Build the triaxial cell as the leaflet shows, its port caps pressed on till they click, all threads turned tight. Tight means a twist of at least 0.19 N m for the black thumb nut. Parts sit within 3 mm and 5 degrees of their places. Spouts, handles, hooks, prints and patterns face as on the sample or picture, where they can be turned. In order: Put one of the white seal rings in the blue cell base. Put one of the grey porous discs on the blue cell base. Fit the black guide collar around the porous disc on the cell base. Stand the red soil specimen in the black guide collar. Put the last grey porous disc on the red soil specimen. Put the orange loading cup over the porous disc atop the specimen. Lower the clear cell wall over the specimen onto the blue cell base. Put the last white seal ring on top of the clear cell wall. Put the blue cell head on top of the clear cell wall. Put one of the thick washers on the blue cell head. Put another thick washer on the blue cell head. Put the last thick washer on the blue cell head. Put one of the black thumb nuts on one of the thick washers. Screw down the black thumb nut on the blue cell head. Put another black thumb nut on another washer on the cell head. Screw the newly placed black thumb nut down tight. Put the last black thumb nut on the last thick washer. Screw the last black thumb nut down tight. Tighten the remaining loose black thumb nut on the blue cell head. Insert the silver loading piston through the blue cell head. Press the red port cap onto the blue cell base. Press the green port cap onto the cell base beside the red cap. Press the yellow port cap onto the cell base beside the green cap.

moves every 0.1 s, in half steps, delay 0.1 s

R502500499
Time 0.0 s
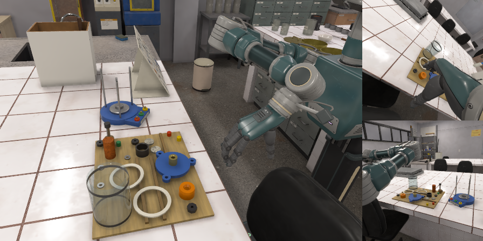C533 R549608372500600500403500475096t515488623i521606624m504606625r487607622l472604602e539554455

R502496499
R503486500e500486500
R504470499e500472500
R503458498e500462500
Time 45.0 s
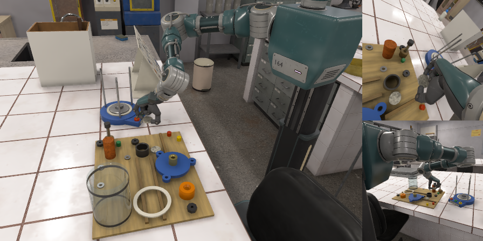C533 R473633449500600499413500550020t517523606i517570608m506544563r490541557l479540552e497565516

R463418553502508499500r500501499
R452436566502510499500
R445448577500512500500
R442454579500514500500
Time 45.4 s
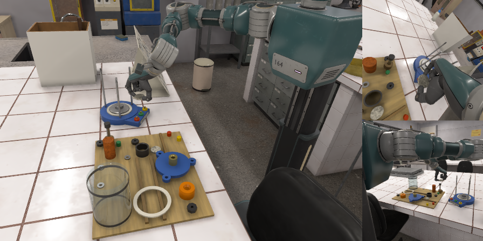C533 R464616462500600500417501556020t517523606i517570608m506545563r490542556l478541551e500556527

R440458580500514500500
R442458579501512502500
R442458582501512502500
R442460582501514502500e521484527
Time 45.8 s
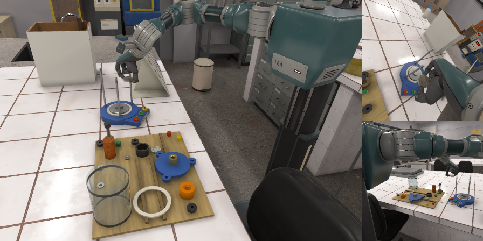C533 R450607480501600500423501563020t517523606i517570608m506545563r490542556l478541551e507552538

R443474578500514500500e516486521
R450500570500512500500
R461532555501508502500
R477562532501506502500
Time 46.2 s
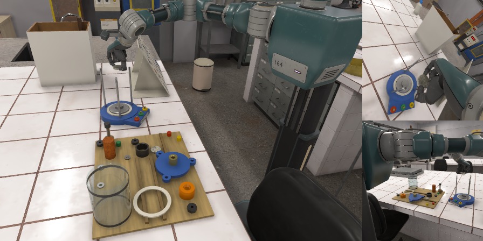C533 R438604496501600499429501571020t517523606i517570608m506545563r490542556l478541551e511550542

R492582516
R498586504
R504588499
R504588499
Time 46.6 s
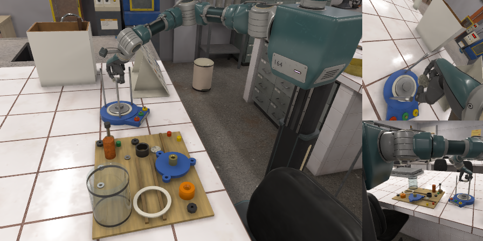C533 R435622500501600500430501572020t517523606i517570608m506545563r490542556l478541551e510554541

R504586499e490522483
R503584498e487520480
R504568499
R503544500
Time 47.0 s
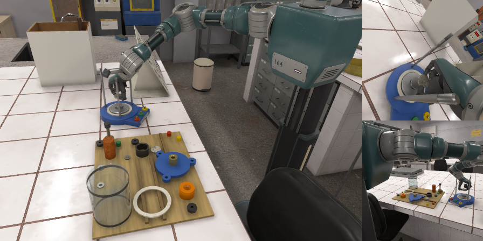C533 R435642500501600500430501572020t517523606i517570608m506545563r490542556l478541551e508559537

R503520500
hold
R503498498
hold
hold
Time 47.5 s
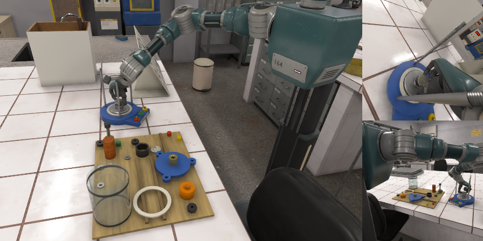C533 R435646500501600500430501572020t517523606i517570608m506545563r490542556l478541551e507561536

hold
R502500499
R502506499
R502508499501500502500
R503510500
R503510500
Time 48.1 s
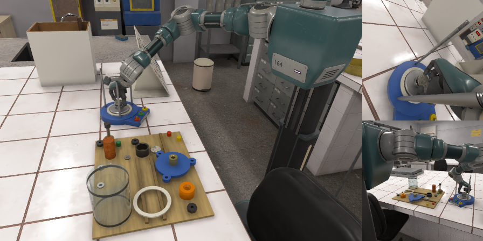C533 R435647499500600500430500572020t517523606i517570608m506545563r490542556l478541551e506562535

R503510500
R502508499
R502508499
R503496498
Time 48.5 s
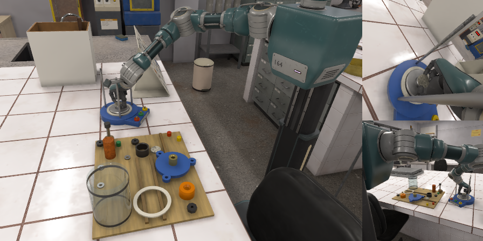C533 R435649500500600500431500572020t517523606i517570607m506545563r490542556l478541551e506563534

hold
hold
R503498500
hold
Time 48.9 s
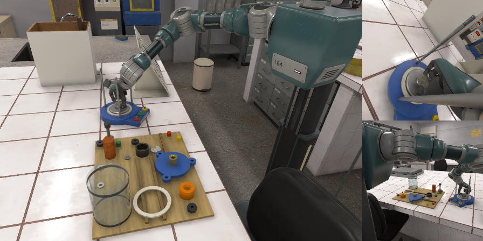C533 R435649500500600500431500572020t517523606i517570607m506545563r490542556l478541551e506563534

hold
Rt500501500i501497499
Rt500500499i500499500
Rt500499500i500501500
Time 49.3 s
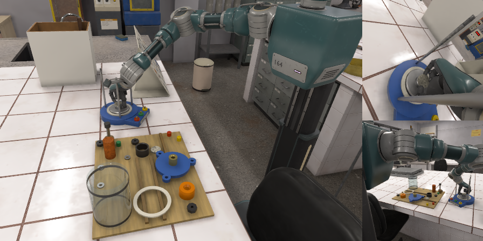C533 R435649500500600500431500572020t517523606i517570608m506545563r490542556l478541551e506563535

Rt500498500i500502500
Rt500497500i500502500
Rt499497500i499503500
Rt499496501i499505500m500499504r500500503l500500502
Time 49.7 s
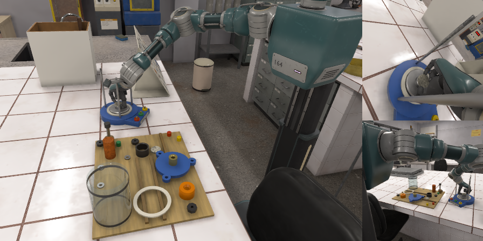C533 R435649500500600500431500572024t517520606i517573608m506545563r490542556l478541551e506563535

Rm500499507r500499504l500499503
Rt500498500m500498507r500497505l501498506
Rm500500506r500499506
Rm500500504l500500503
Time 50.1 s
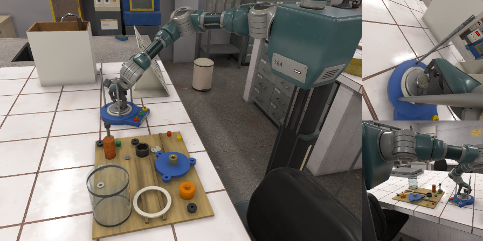C533 R435649500500600500431500572028t516517607i516577608m506543570r490540561l479539555e506563535

Rm500501503r500501503l500500502
R503486498r500500502l500500502
R503466498m500500501
R503456500
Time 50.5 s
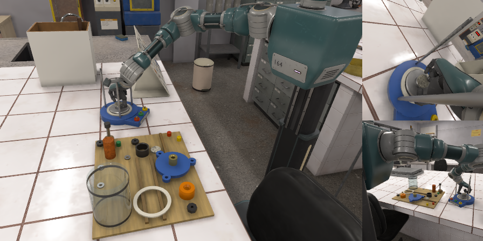C533 R435647499500600500430500572029t516517607i516577608m506544574r490540565l478539559e506563535

R504462502r500500501
R504474499
R503488498
hold
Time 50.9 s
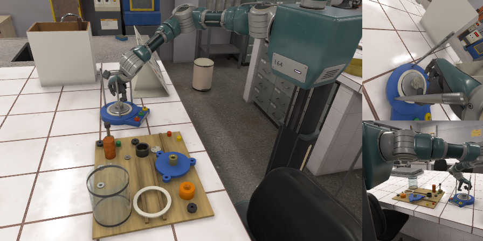C533 R435640500500600500430500572029t516517607i516577608m506543574r490540566l479539559e508560537

hold
Rt500499501i500501502m500500501
Rt501495508i500507510m500501512
Rt502487515i502517516m499515535
Rt498478515i505524513m499537546
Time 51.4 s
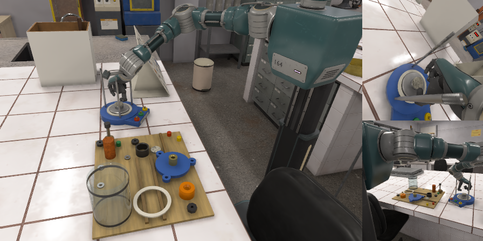C533 R435641500500600500430500572031t517515609i516580611m506543577r490540566l479539559e507560537

Rt499477509m500557537
Rt499485502i506507502m501543518
Rt499494500i504503500m501527502
Rt499497499m501512499
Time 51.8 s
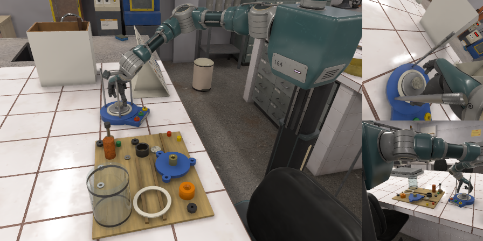C533 R435641500500600500430500572093t516491624i521604625m505594626r490540566l479539559e507560537

hold
hold
R502476499t500507502i500492501m500492500
R502452499t500513502i500486501m500488500
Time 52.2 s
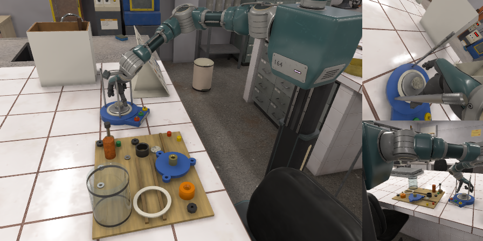C533 R435641500500600500430500572096t515487623i524605624m506606625r490540566l479539559e507560537

R504426499t500515501i500486500m500488500
R503406498t500510500i500489500m500488500
R504396499i500495500m500490500
R505394496500498500500i500496500m500495500e508468514
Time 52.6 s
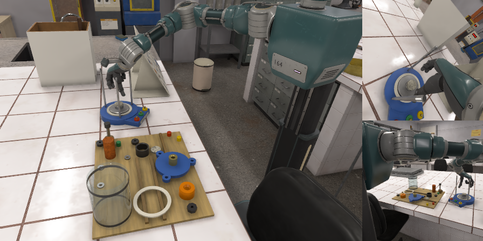C533 R435626500500600500431500572074t515502626i524589625m506592625r490540566l479539559e510556540

R509398486500496500500t500501498m500497500
R517406470500494500500t500498500m500498500
R530430447500490500500t500504500i500496500m500495499r500500498l500500499
R539456425500486500500t500504500i500499500m500499500r499500500l500500501
